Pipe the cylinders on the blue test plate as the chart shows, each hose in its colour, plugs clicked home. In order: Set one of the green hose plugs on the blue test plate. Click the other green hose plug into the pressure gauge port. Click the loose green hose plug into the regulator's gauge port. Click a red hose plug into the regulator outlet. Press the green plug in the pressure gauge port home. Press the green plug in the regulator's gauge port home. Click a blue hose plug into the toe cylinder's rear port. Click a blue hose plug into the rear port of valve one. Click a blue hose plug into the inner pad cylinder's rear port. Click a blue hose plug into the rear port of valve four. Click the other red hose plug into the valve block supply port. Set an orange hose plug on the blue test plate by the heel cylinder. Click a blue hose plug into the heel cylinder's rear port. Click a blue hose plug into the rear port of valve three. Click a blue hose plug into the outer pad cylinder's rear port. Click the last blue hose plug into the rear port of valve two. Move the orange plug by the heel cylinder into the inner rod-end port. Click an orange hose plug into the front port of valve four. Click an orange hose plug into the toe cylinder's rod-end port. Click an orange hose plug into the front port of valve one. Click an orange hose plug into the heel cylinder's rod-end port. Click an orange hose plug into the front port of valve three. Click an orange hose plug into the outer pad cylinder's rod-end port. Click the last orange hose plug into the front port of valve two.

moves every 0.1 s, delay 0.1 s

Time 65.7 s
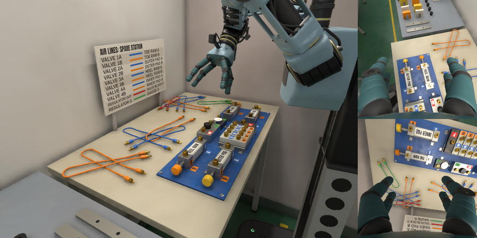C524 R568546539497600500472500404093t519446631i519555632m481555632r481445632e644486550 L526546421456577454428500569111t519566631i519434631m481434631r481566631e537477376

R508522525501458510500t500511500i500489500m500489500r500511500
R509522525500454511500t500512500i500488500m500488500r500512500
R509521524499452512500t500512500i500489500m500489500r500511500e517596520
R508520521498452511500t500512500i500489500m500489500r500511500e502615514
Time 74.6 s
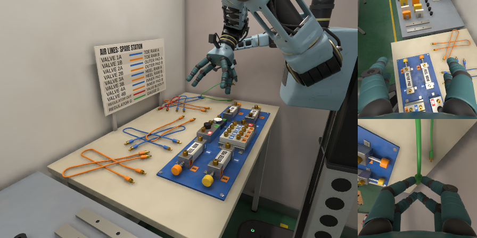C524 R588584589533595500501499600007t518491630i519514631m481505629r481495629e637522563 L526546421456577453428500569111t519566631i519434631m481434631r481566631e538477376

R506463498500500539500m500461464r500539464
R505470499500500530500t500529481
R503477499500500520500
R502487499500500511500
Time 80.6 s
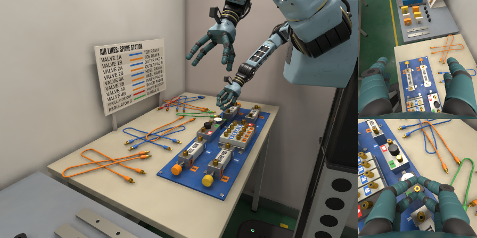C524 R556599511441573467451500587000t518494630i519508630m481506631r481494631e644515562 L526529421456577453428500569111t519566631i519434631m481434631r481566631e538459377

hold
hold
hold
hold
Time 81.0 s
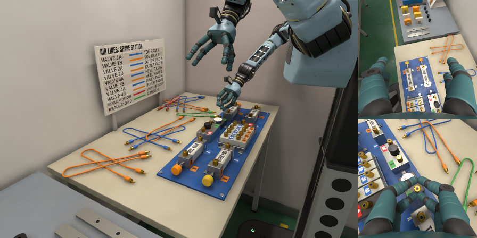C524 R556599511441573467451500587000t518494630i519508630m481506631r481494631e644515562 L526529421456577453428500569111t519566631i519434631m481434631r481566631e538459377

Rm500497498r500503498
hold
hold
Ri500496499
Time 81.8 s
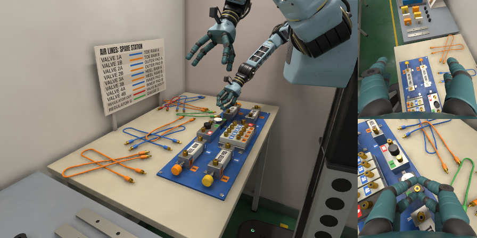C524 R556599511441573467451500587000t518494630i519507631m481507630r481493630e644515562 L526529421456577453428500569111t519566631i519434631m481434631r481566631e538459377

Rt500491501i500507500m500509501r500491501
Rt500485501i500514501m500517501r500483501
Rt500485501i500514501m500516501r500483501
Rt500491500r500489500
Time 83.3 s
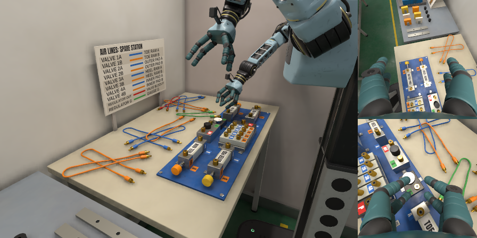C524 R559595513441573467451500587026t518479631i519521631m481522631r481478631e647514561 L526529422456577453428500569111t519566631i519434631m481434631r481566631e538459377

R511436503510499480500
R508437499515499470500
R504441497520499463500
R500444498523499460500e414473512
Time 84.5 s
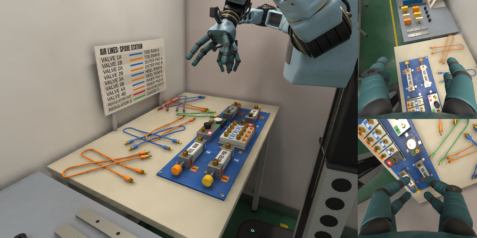C524 R563552514513599507451500587026t518479631i519521631m481521631r481479631e615495559 L526528421455577454428500569111t519566631i519434631m481434631r481566631e538459377

hold
hold
B501502499
B505510495
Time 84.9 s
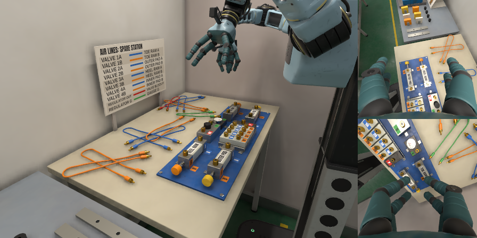C524 R562552515513599507451500587026t518479631i519521631m481521631r481479631e614495559 L526529421456577453428500569111t519566631i519434631m481434631r481566631e538459377

B512522489
B519535482
B524544478
B527549475
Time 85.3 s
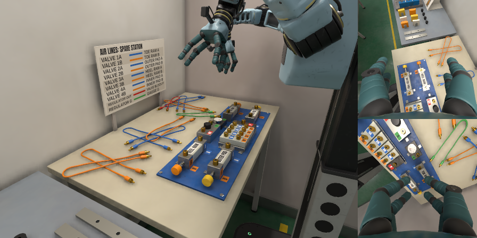C524 R557552510513599506455500589026t518479631i519521631m481521631r481479631e610495553 L517528418454576455430500572111t519566631i519434631m481434631r481566631e528459373

B527549476
B524544478
B519534483
B511521489
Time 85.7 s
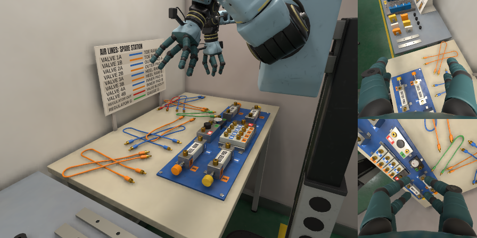C524 R542552499515599506461500592026t518479631i519521631m481521631r481479631e600495540 L496529411451577459436500576111t519566631i519434631m481434631r481566631e506459366

hold
hold
hold
hold
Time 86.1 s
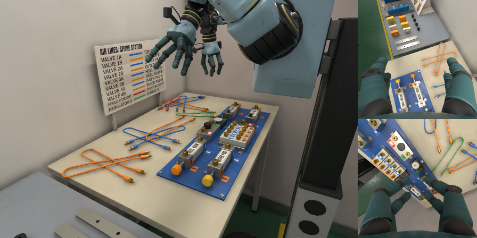C524 R542552499514599506462500593026t518479631i519521631m481521631r481479631e598495537 L494528411450576459437500577111t519566631i519434631m481434631r481566631e500459365

hold
hold
hold
hold
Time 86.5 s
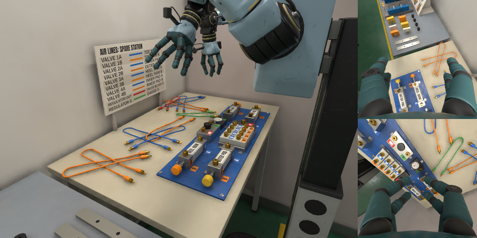C524 R541552499514599506462500593026t518479631i519521631m481521631r481479631e598495537 L493529411450577459436500577111t519566631i519434631m481434631r481566631e500459365

hold
hold
hold
hold
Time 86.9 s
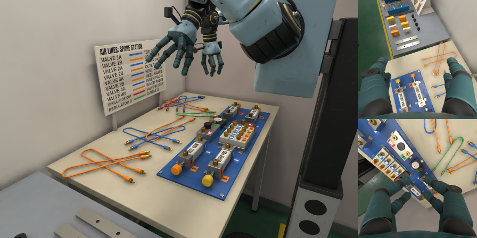C524 R541552499514599505462500593026t518479631i519521631m481521631r481479631e598495537 L494528411450577459436500577111t519566631i519434631m481434631r481566631e500459365

hold
R501500499 L501501499
R501505499e499506500 L502505499e500506500
R501514499e499515500 L502514499e500515500
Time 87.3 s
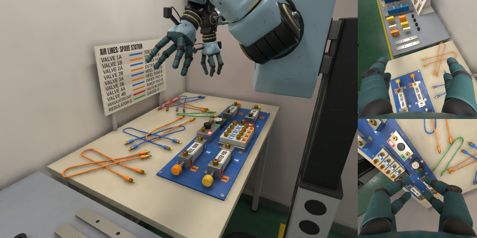C524 R541552499514599506462500593026t518479631i519521631m481521631r481479631e598495537 L494529411450577459436500577111t519566631i519434631m481434631r481566631e500459365

R501524499e499524500 L501523499e499524500
R501530499e499529500 L500531499e498529502
R500532499e499530500 L500533499e498530502
R501531499e499529500 L500531499e499529502
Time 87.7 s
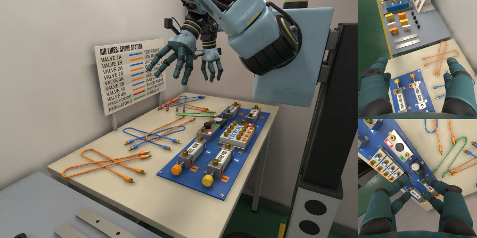C524 R541560499514599505462500593026t518479631i519521631m481521631r481479631e598501537 L494537411450577459436500577111t519566631i519434631m481434631r481566631e500465365

R501528499e499528500 L501527499e500528500
R501521499e500525500 L501520499e501526498
hold
L501505499
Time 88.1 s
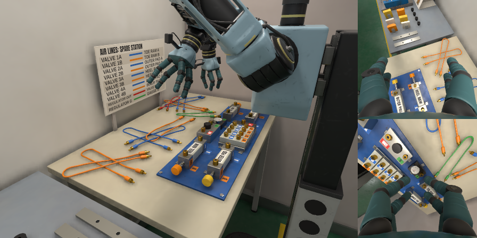C524 R541569499514599505462500593026t518479631i519521631m481521631r481479631e598510537 L494545411450577459436500577111t519566631i519434631m481434631r481566631e500475365

hold
hold
hold
hold
R502501506501501499500
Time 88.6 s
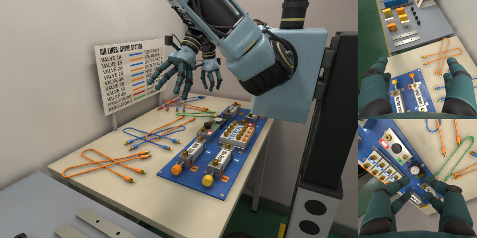C524 R541570499514599506462500593026t518479631i519521631m481521631r481479631e598512537 L494546411450577459436500577111t519566631i519434631m481434631r481566631e500477365

R503503515502502496500
R505507531503504491500
R506510546505507486500
R507513561507510480500
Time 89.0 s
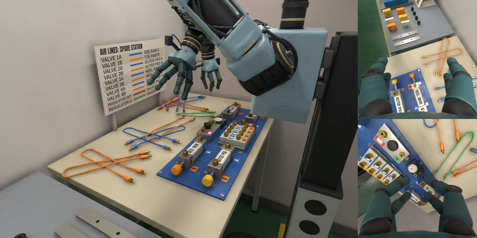C524 R542571503518598507464500593026t518479631i519521631m481521631r481479631e598513537 L494546411450577459436500577111t519566631i519434631m481434631r481566631e500477365

R508516569508512475500e480500496
R508519573509513471500e469499493
R507524572508513469500e460506490
R506535567508513469500e450519486
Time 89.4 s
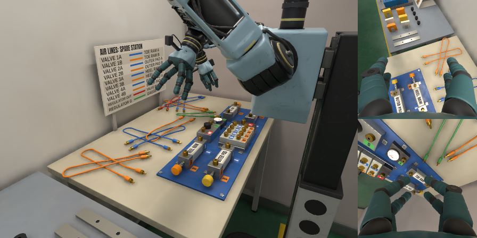C524 R545576525544589509476502597026t518479631i519521631m481521631r481479631e594514537 L494546411450577459436500577111t519566631i519434631m481434631r481566631e500477365

R505547559506513471500e442532480
R503556544505510476500e444544475 Le499502500
R502559529504507482500
R502551515503504489500
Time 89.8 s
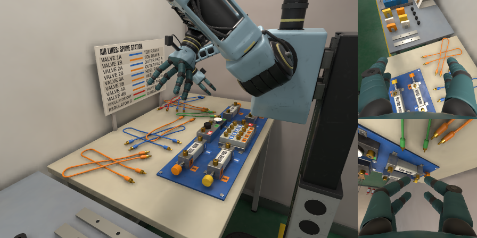C524 R547589545572569504493502600026t518479631i519521631m481521631r481479631e577523531 L494546411450577459437500577111t519566631i519434631m481434631r481566631e500477365

R502538506
R501522501
hold
hold
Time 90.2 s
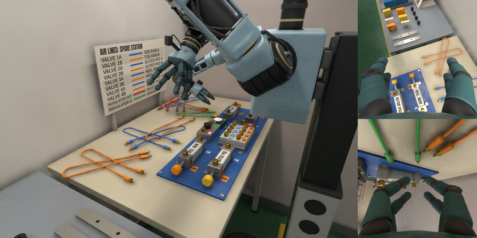C524 R547603550579561502497501600026t518479631i519521631m481521631r481479631e568535525 L494546411450577459437500577111t519566631i519434631m481434631r481566631e500477365

hold
R501500499
hold
R502501499t500502499i500494498m500495499r500504499
R503503499t500511496i500481493m500482494r500518494
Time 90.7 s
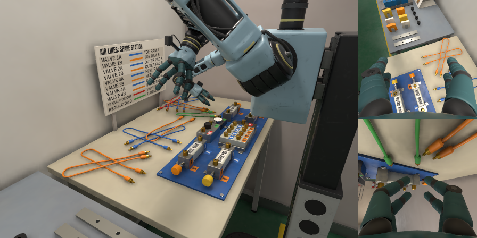C524 R547604550579561503496500600026t518479631i519521631m481521631r481479631e568535524 L494546411450577459436500577111t519566631i519434631m481434631r481566631e500477365

R505508499t500504499i500491497m500492498r500507498
R508515500500499500500t500513496i500480492m500481492r500520492
R510521500t500496503i500509504m500508503r500492503
R510526500
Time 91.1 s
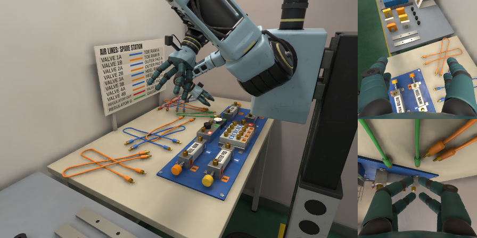C524 R548607550579561503496500600006t518486629i519508627m481509628r481490627e568536524 L494546411450577459436500577111t519566631i519434631m481434631r481566631e500477365

R508525499501499501500i500514505
R505522499r500494502
R503515499
R502510499
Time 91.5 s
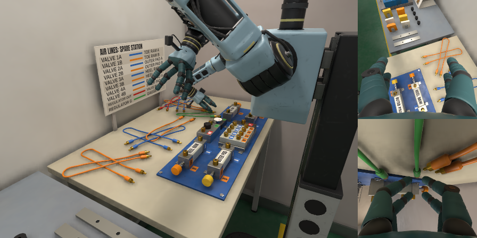C524 R550615550579561504495500600019t518482631i519517631m481518631r481482631e568541523 L494546411450577459436500577111t519566631i519434631m481434631r481566631e500477365

hold
R501502499
hold
hold
Rt500499500
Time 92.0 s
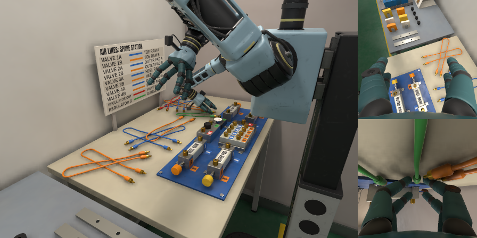C524 R551618550579562504495500600020t518482631i519518631m481518631r481482631e567543522 L494546411450577459436500577111t519566631i519434631m481434631r481566631e500477365

hold
R501500499t500505500i500495500m500495500r500505500
R501502499
R501504499t500506500
Rt500506500i500494500m500495500r500505500
Rt501506500m500495500r500505500
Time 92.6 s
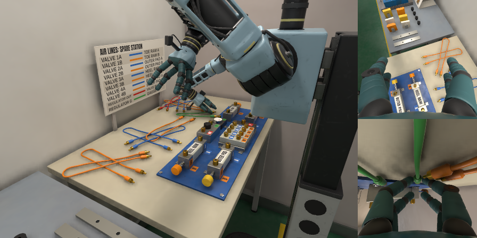C524 R551618550579562505495499600014t518486631i519516631m481514631r481486631e567543522 L494546411450577459436500577111t519566631i519434631m481434631r481566631e500477365

R501505499499500500500t501504499
Rt501500499i500498499m500495500r500505500
R502505499m500495500r500505500
Rm500495500
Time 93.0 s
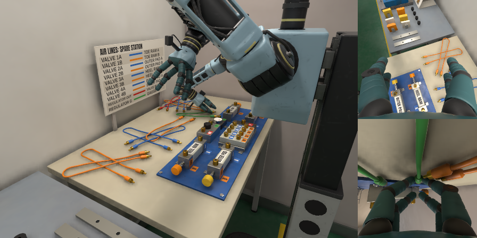C524 R550618550579562505495498600012t518489632i519517632m481510631r481491631e567544521 L494546410450577459436500577111t519566631i519434631m481434631r481566631e500477365

Rt500506498i500490497m500493497r500507497
Rt500518491i500471485m500475484r500525484
R501502499t500529482i500456470m500462468r500538468
R501498498t500530479i500453462m500460462r500541462
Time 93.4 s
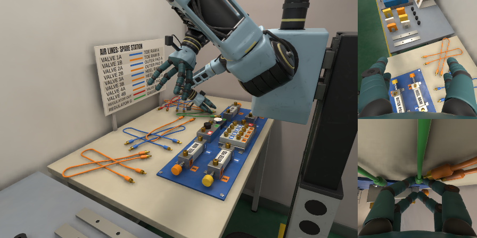C524 R551618550579561505495498600010t518491630i519516631m481505630r481494630e567544521 L494546410450577459436500577111t519566631i519434631m481434631r481566631e500477365

R502487496498499503500
R504475493498497508500t501528481m500461463
R507467488498494518500
R511466481497492528500
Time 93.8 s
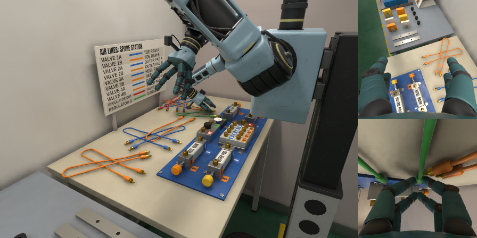C524 R550615550577564505494499600007t518492629i519516631m481504629r481495630e570539525 L494546411450577459436500577111t519566631i519434631m481434631r481566631e500477365

R513469475494490537500
R513472472492488542500
R511476471489487545500
R510480471488487546500
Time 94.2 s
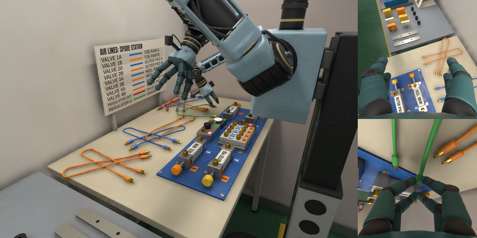C524 R553606544548587510482499598007t519492629i519516631m481504629r481495630e596524538 L494546411450577459436500577111t519566631i519434631m481434631r481566631e500477365

R508483471486487546500
R508484471485487545500
R507486469483487544500
R506488467481486544500
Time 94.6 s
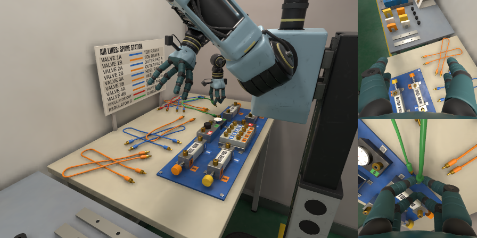C524 R555601534498600499467500594007t519492629i519516631m481504629r481495630e630525536 L494546411450577459436500577111t519566631i519434631m481434631r481566631e500477365

R505491462482487540500e565517457
R505494456483489535500t499527482
R503498457488493525500
R503502462 L500500498
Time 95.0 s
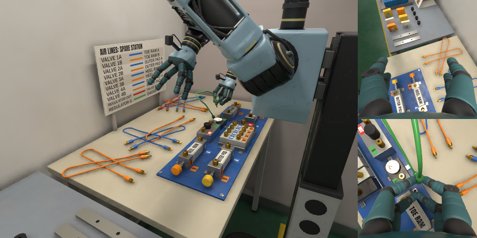C524 R556597522456587476453500588007t519492629i519516631m481504629r481495630e653531523 L494546411450577459436500577111t519566631i519434631m481434631r481566631e500477365

R502505473
R502505483498500502500t500524485i501456467m500464469r500537468
R501503492499500501500t500519489i501462475m500470477r500531476
R501502496t500514493i501469483m500477485r500524484
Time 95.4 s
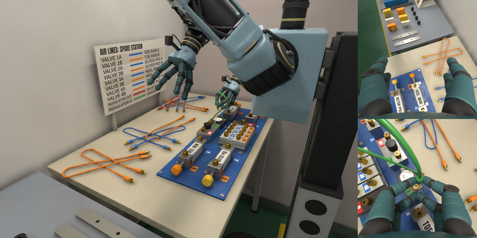C524 R556598512447579470450499587007t518492629i519515631m481504629r481495630e658532518 L494546411450577459436500577111t519566631i519434631m481434631r481566631e500477365

Rt500511495i501473487m500481488r500520488
Ri501473487
Rt500513495i501474487
hold
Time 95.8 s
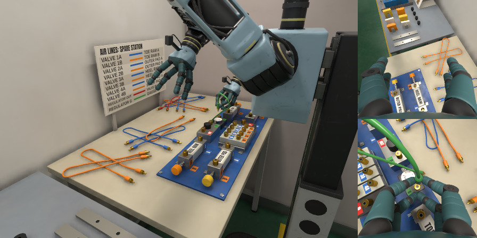C524 R557599511447579470450500587008t518490630i519515631m481505630r481495630e658532518 L494546411450577459436500577111t519566631i519434631m481434631r481566631e500477365

hold
Rt501515493i501476488
hold
hold
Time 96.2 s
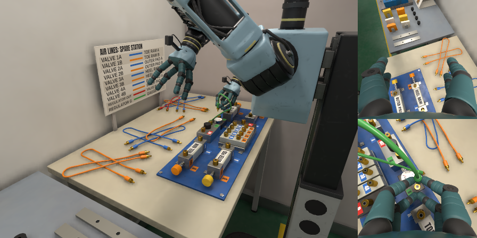C524 R557599511447579470450500587008t518489631i519514631m481505630r481495630e658532518 L494546411450577459436500577111t519566631i519434631m481434631r481566631e500477365

R501500499499500500500
R502503499
R504507500497500501500
R506511500496500501500e499496502
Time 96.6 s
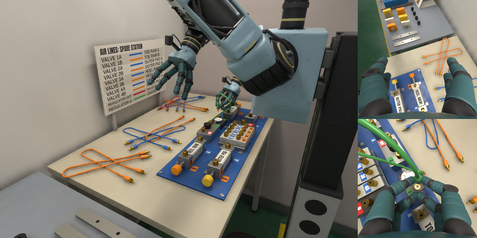C524 R557599511447579469450500587008t519489631i519514631m481505630r481495630e658532518 L494546411450577459436500577111t519566631i519434631m481434631r481566631e500477365

R507512500495500501500e498495503
R506510500496500501500e497496503
R504507500e497496503
R502504500e498498502
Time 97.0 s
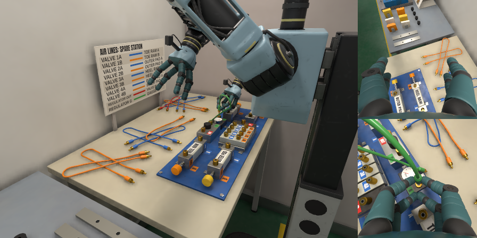C524 R558603512446576465450504587008t519489631i519514631m481505630r481495630e658530518 L494546411450577459436500577111t519566631i519434631m481434631r481566631e500477365

R501504499
R500504499
R500505498
R500505499
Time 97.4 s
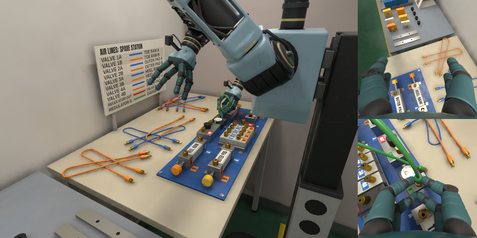C524 R559605512445576465450505587008t519489631i519514631m481505630r481495630e657530519 L494546411450577459436500577111t519566631i519434631m481434631r481566631e500477365

R501504499
Rt500516492i501475487m500479487r500521487
Rt500520490i501471484m500474483r500526483
Rt500523487i501466479m500470478r500530478
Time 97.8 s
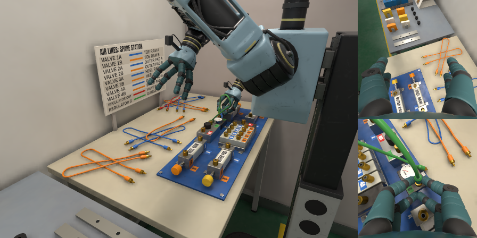C524 R559606512445576465450504587008t519490631i519514631m481505630r481495630e656530520 L494546411450577459436500577111t519566631i519434631m481434631r481566631e500477365

Rt500525485i501462475m500467474r500533474
Rt500528482i501459470m500464469r500536469
Rt500531479i501456464m500461463r500539463
hold
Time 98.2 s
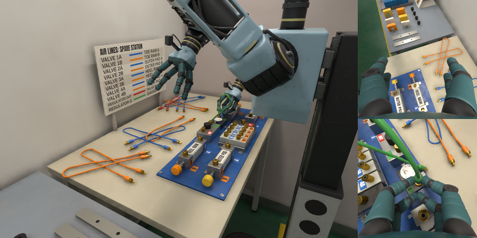C524 R559606512445576465450504587007t519490630i519514631m481505629r481495630e656530520 L494546411450577459436500577111t519566631i519434631m481434631r481566631e500477365

Ri501456464m500461464
R500503498i501456464
R500505498
R500507498e494497506
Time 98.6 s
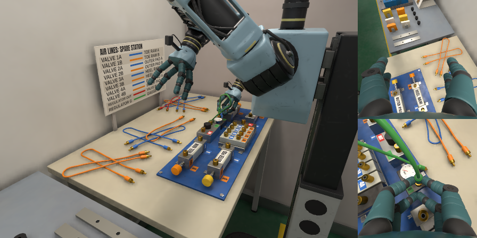C524 R559606512445576465450504587007t519491630i519514630m481505629r481496629e656530520 L494546411450577459436500577111t519566631i519434631m481434631r481566631e500477365

R500508498e493495507
R500508498
R500508498
R500509498
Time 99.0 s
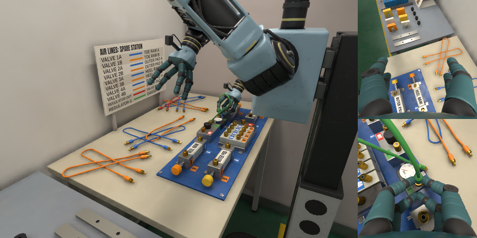C524 R559608512445575465450504587007t519491630i519514630m481505629r481496629e655529521 L494546411450577459436500577111t519566631i519434631m481434631r481566631e500477365

R500509498
R500509498
hold
R501505499
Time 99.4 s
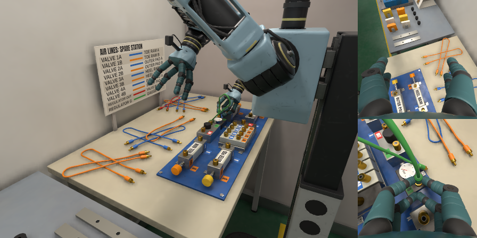C524 R558608511445576466450503587007t519491630i519514630m481504629r481495629e654529522 L494546410450577459436500577111t519566631i519434631m481434631r481566631e500477365

R501502499
R501501499
hold
hold
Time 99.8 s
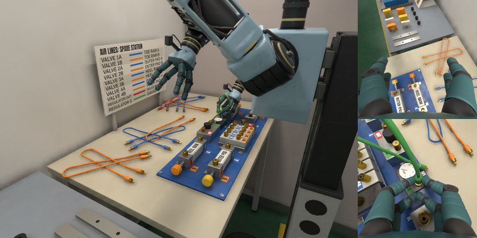C524 R558608511445576465450504587007t519491630i519514630m481504629r481495629e654529522 L494546411450577459436500577111t519566631i519434631m481434631r481566631e500477365

hold
R501501499t500519489i500469482m500473481r500527481
R501500499t500503499i500494498m500495498r500505498
Rt500498500i500502500m500502500r500498500
Rt500496500i500504500m500504500r500497500
R502499500t500492500i500507500m500512500r500490500
R504497502t500489500i500509500m500517501r500489500
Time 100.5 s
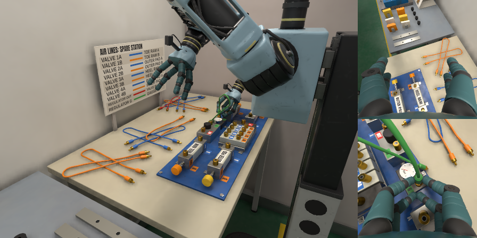C524 R559608511445576465450504587013t518488630i519517631m481505629r481492630e655529522 L494546411450577459436500577111t519566631i519434631m481434631r481566631e500477365

R508488505t500493501m500520502r500489501
R512476508499501499500i500501500m500518502
R513459508494504494500i500497501m500515502
R512444505488507486500i500496500m500508501r500498500
